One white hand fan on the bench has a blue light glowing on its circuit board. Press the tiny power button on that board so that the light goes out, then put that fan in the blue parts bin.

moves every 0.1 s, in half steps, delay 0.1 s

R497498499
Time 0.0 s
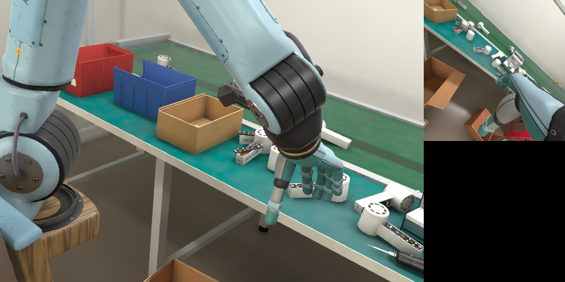C526 R541601408500600500564500576096t515488623i521606624m504606625r487607622l472604602e457492416

Rt507504501i500503499m500501500
Rt537527501i501509496m500509499r500504499
Rt558557487i503525486m500522495r499513495l497504497
Rt552583467i505531479m500539482r497528485l494509493
Rt513589453i505531475m500536479r495531480l490516486
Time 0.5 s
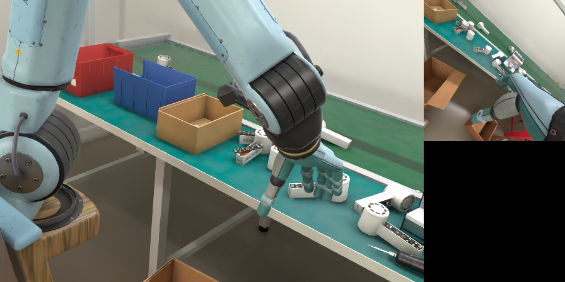C526 R541601408500600500564500576083t562523620i523620617m504621623r487615619l471605602e457492416

Rt487564462l491516485
Ri501503496m501507493r498509492l494508492
Rt489510495i498495505m501499501r500503497l497503497
Rt495495505i493472522m500477515r500490508l499499500
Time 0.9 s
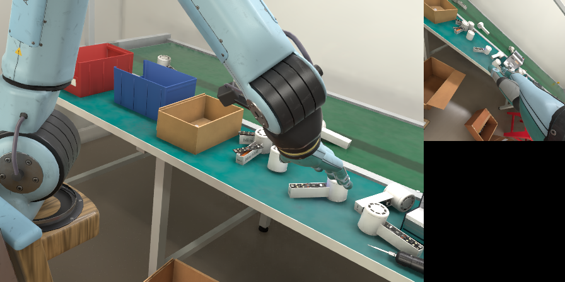C526 R541601408500600500564500576034t564598577i527643598m504651604r483641601l462618591e457492416

Rt492479512i491442527m499424516r502451520l502477512
Rt482465511i493423518m501403485r506410500l510437506
Rt470456501i497439506m502420458r507412462l515424477
Rt471462495r505447447l512447456
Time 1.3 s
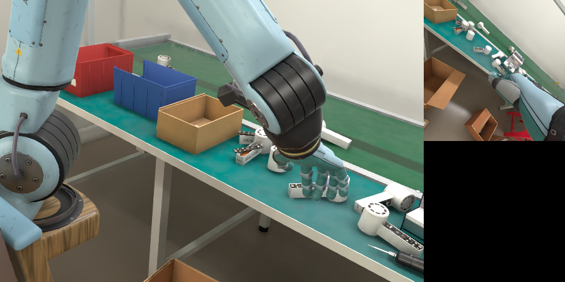C526 R541601408500600500564500576000t552583588i517588628m503580621r485593620l465592605e457492416

Rt480475495i500488498r502485462
Rt490489495i500496499m500498493l503499483
Rt496497497i500496499m500500494r500500496l501500495
R503500512502498499500t498499497i500495499
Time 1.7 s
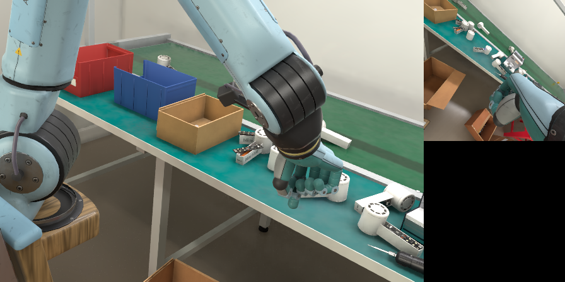C526 R541601408500600500564500576000t523546583i517553626m506544579r490540567l477539561e457492416

R510504532502496499500
R519508559503492498500t499499499
R527512584505488497500
R532514604507486496500
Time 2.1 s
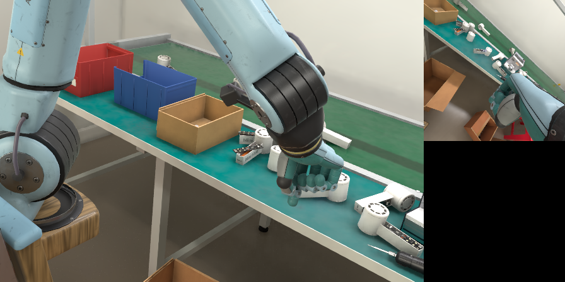C526 R542602412500600501563499578000t521545580i517548624m506544574r490540566l478539560e458493416

R538518617509484495500
R539518623509484495500
R540518625509484495500
R540518625509484495500
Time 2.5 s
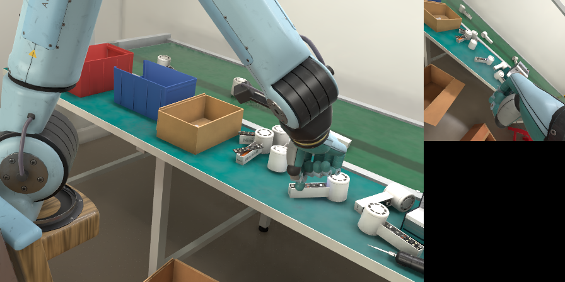C526 R549605431502600505556495583000t521544580i517548624m506544574r490540566l478539560e464494420

R541518622509484495500
R539518623509484495500
R539518623509484495500
R540518625510484497500
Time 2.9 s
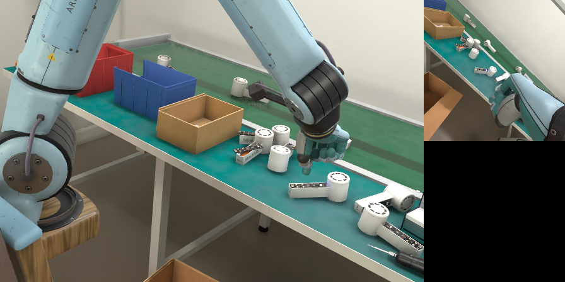C526 R556608451504599510548490587000t521544580i517548624m506544574r490540566l478539560e473497424

R542518624510484497500
R542518624509482495500
R539518623509484495500e563534535
R539518623509484495500
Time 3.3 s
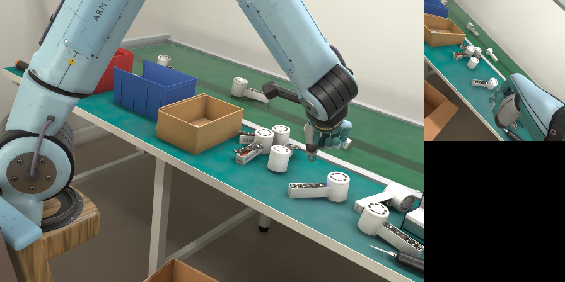C526 R564612472505599515539485591000t521544580i517548624m506544574r490540566l478539560e484501431

R541520622510484494500
R540528621509484495500
R538542617509486495500
R531558603507488496500
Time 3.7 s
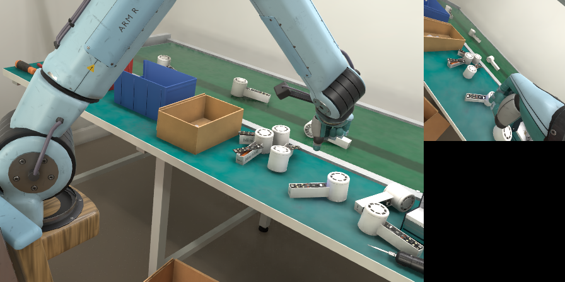C526 R571616493506598520530480593000t521544580i517548624m506544574r490540566l478539560e494508437

R526574582505492497500
R518572557
R512562535
R506540517502500499500
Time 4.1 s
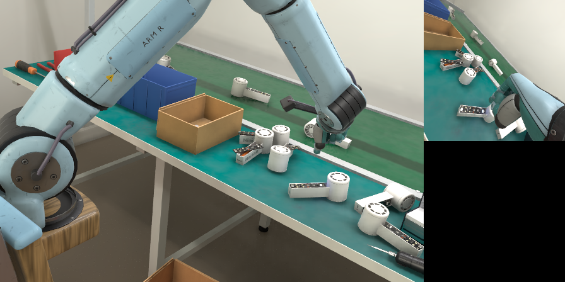C526 R576627508505597523524477594000t521544580i517548624m506544574r490540566l478539560e505518445

R501522509
hold
hold
hold
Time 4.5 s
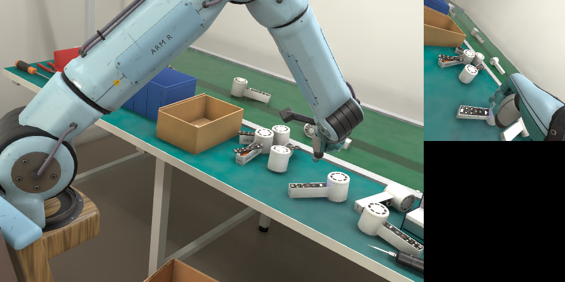C526 R577632511506597523524476594000t521544580i517548624m506544574r490540566l478539560e509522446

hold
hold
R497494499
R496494498
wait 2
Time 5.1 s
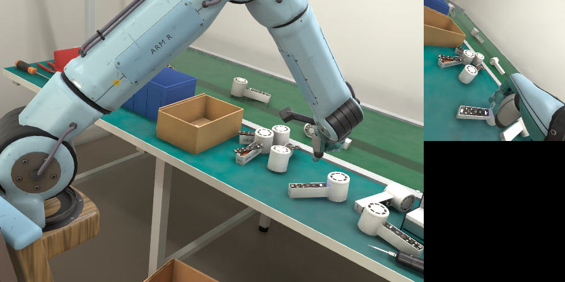C526 R577632511506597523524476594000t521544580i517548624m506544574r490540566l478539560e509521446

R497496499
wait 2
R496512498
R493530497
R492558495
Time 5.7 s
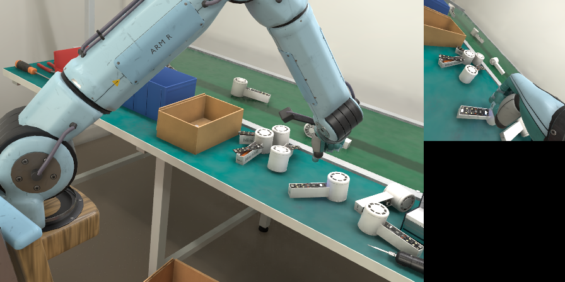C526 R576633510506597523524476594000t521544580i517548624m506544574r490540566l478539560e508521446

R491574496
R492570495e537538499
R495550496
R498532497
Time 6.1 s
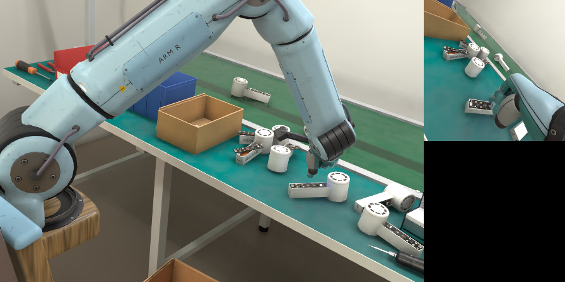C526 R575644510506597523524476594000t521544580i517548624m506544574r490540566l478539560e514527447

R497522499
R497520499
R497512499
R497494499i500498500
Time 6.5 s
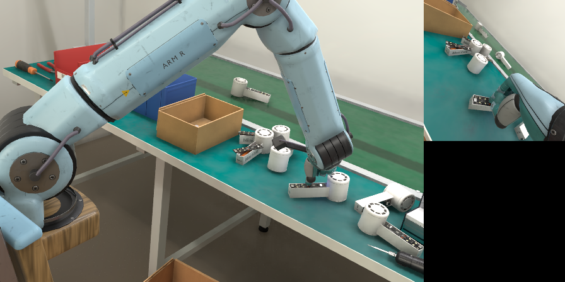C526 R575649510506597523524476594000t521544580i517548624m506544574r490540566l478539560e516530447

R499476498
R499452498i500499500
R500434500i500501500
R497432499
